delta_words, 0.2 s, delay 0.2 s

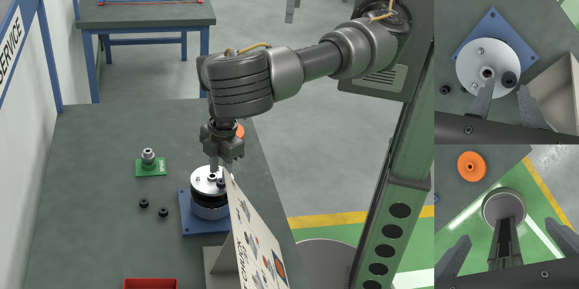R 235 547 1347, 0 100 0, 29 0 96, 110. L 34 792 915, 0 100 0, 64 0 -77, 36. Base. Camera 957, 2 61 79, 100 -3 0

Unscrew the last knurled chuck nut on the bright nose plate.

R right 0 L right 5 down 4 cw 4
